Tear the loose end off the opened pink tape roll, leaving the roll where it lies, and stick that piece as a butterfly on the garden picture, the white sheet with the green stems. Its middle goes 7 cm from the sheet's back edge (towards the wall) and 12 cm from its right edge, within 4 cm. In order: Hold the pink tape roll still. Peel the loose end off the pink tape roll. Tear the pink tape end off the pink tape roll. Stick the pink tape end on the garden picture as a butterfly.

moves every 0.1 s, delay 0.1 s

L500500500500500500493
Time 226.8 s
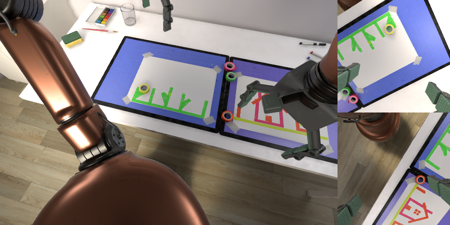C564 R559594288500600500448500586138e589545208 L490592390500600500448500586138e419546340

L501507503500501498500
L503519509501502494481
L507533515501503489500
R499499499500500500493 L512544521502504485480
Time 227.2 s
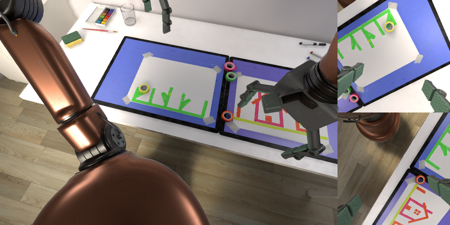C564 R560594288500600500448500586138e588545208 L491598393506600501450503587119e416549341

R501502507502498499500 L520549522502505483500
R503508518505496498483 L528551521503506483479
R505516535509493497500 L535548518503506485500
R506522547513490496481 L540545517503506486481
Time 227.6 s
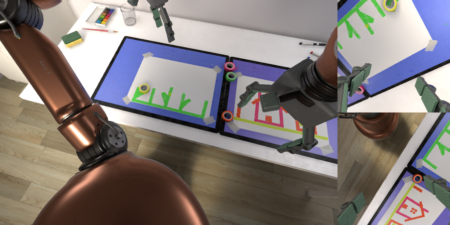C564 R560595292501600504446498584123e589545209 L498613400524597502456509590097e412554344

R507525555515488495500 L546539513503505488500
R508526558516487494481e502515518 L550536510503505490481
R508527559516488493500 L554531506503505493500
R508528559516488492482 L556528504503505495484
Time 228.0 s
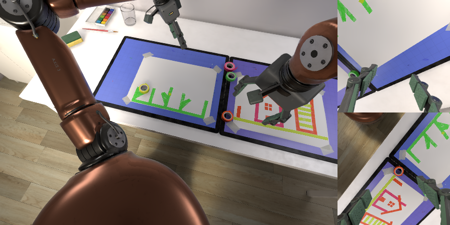C564 R563606314506597523432487572097e589552218 L517629405538593502465512593071e417566355

R508529559516488491500 L558524502503504498500
R508529558516488491481 L559522500503504499483
R508530558516489490500 L560518497502504501500
R508530557516489490483 L560516495502504503485
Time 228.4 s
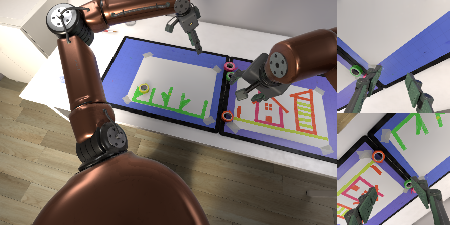C564 R565615333510591540422483560076e589557224 L535637406539592503470510595053e426584367

R508531557516489490500 L561512493501504505500
R508531556515489489481 L562510491502504506486
R508531556515490489500e493525525 L562508489501504506500
R507532556515491488482e489523526 L561506487501504507485
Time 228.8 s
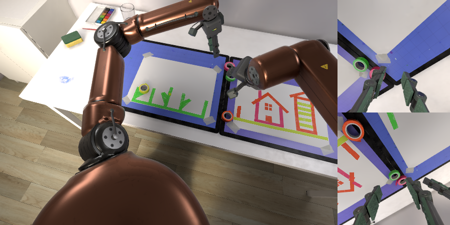C564 R568628356515579559412484544052e587569235 L560642403532595501475507597033e458607376

R507532555515491488500 L559504486501504508500
R508533555514491487483 L559502485501504508490
R508533554514492487500 L552501485501503507500
R507533553513493487490 L541499488501502506500
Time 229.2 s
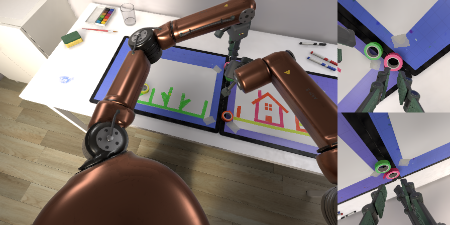C564 R571640376519566573406492532031e582579246 L582643398523597500480505598019e486608371

R505528546512494489500 L525499492501501504500
R504522537510495491500 L512499496
R504514523507497494500
R502506511504498496500 L500499500
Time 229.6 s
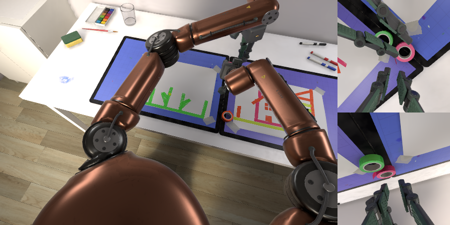C564 R573649390521554581403499525026e575590254 L588643396519598500480504598019e496607368

R501501503
hold
hold
hold
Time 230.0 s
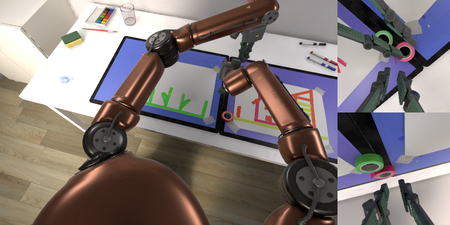C564 R573649391521553582403500525026e575591254 L589643396519598500480503598019e496607368

hold
hold
R500498499
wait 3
R500500501 L500501499
R501504506 L499510500
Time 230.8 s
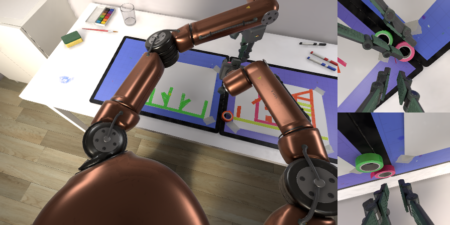C564 R573649391521553582403500525026e575591254 L588643396519598500480503598019e495607368

R501508512 L499520501500501500500
R502512515500501500500 L499526502
R502512514 L501526501
R502512508 L501521499
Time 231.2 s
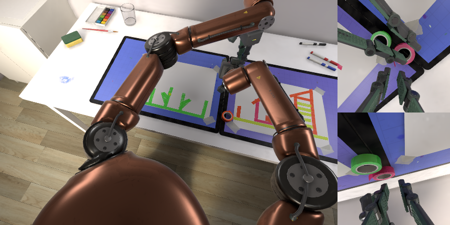C564 R573652395521553582403500525026e572595257 L588649396519598500481503598019e494610368

R501511504 L502517499e498505500
R500511501 L502515499
R499511500 L502513500
R500507499 L502509499
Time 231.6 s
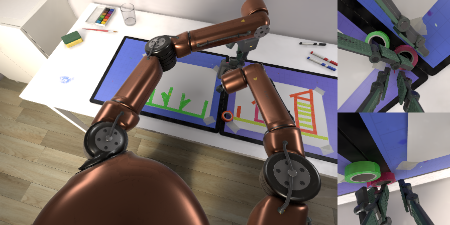C564 R574657398522553582403500525026e569601259 L589657397519598500481503598019e494614368

L501504500
hold
hold
hold
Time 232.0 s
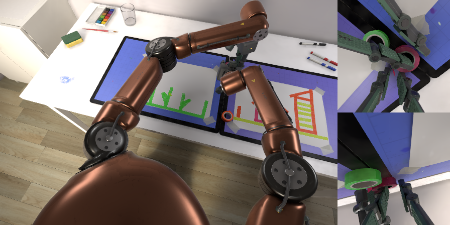C564 R574658397522553582403500526025e569601259 L590659397519598500481504598019e494614368

R499499500500500500475
L500500499
hold
R500499499
hold
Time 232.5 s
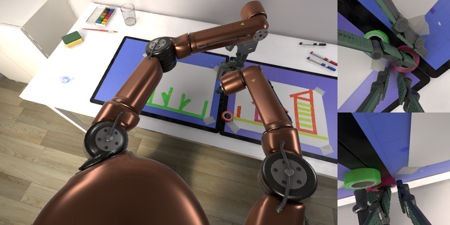C564 R574658398522553582403500526014e569601259 L590659397519598500481503598019e494614368

hold
hold
hold
hold
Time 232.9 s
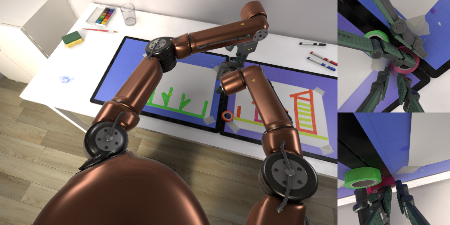C564 R574658397522553582403500526012e569601259 L590659397519598500481503598019e494614368

L500500500500500500481
hold
hold
hold
hold
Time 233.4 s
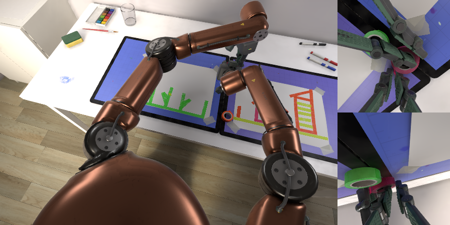C564 R574658397522553582403500526012e569601259 L590659397519598500481503598005e494614368

hold
hold
hold
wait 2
L500499499e498495502
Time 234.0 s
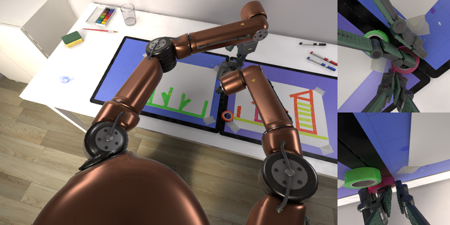C564 R574658397522553582403500526012e569601259 L590659397519598500481503598001e494614368

Le495485503
Le493476504
Le493471503
Le495471502
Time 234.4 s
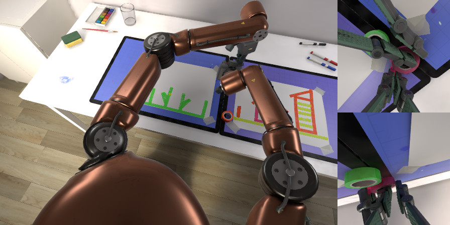C564 R574658397522553582403500526012e569601259 L590659397519598501481503598001e492607369

Le496471501
Le496470499
Le499471498
Le500472497
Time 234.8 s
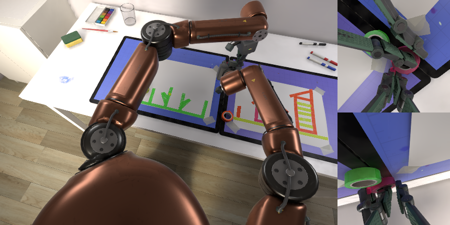C564 R574658397522553582403500526012e569601259 L590659397519598500481503598001e491599370

Le501474496
Le502474495
Le503475494
Le506473492
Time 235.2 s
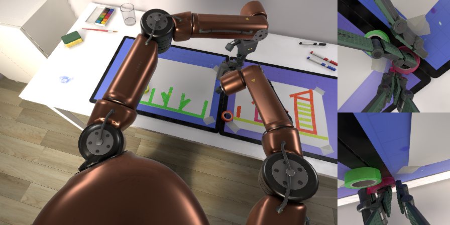C564 R574658397522553582403500526012e569601259 L590659396519598500481503598001e492587368

Le506474491
L500500500e507475490
Le507478490
L500500498501501501500e510477488
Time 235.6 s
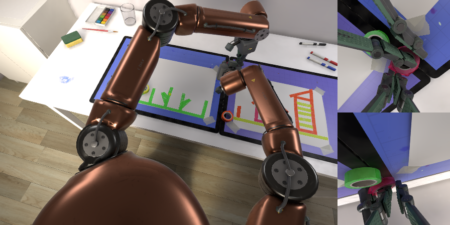C564 R574658397522553582403500525012e569601259 L589659397519598500481503598001e494578364

L501498492503506505500e517482486
L501497484505511510500e524489485
L502498479506515514500
L501499479507515515500
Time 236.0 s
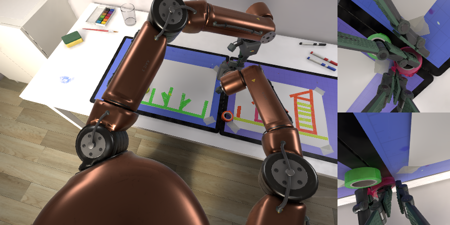C564 R574658397522553582403500526012e569601259 L590659393512599503490499599001e499574361

L499500481507516514500
L499500482507516514500
L502500486507516514500
L508500489507515515500
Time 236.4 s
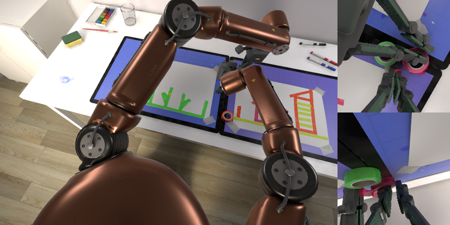C564 R574658397522553582403500526012e569601259 L590659386496599510511490599001e508573356

L512499493507515515500
L513499493507515514500
L514498492507515513500
L514498491506513511500
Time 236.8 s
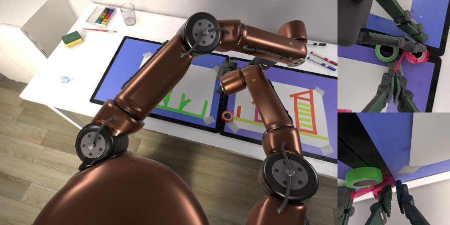C564 R575658397522553582403501526012e569601259 L594659384479595522534486593001e523578345

L515498491504508507500
R496502501 L515498492
L516498492
L517498490
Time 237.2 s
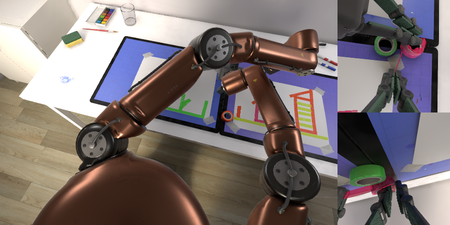C564 R576658397523553582404501526011e570600259 L597659382474593527541485590001e529582340

L519498489
L520498488
L521498487
L522498486
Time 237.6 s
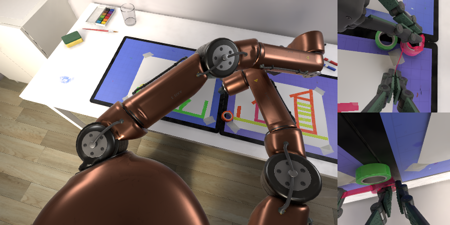C564 R578658396525553581404502528011e570600259 L601659381473592528540485590001e535587335

L521498486
L519498485
hold
hold
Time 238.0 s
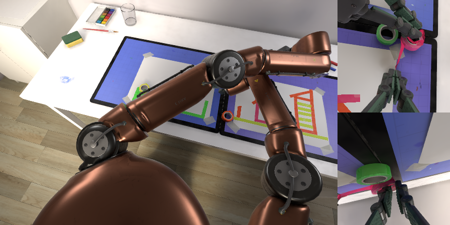C564 R578658396525553581404502528011e570600259 L604658380473592528540484590000e539591330

hold
L511503489
hold
hold
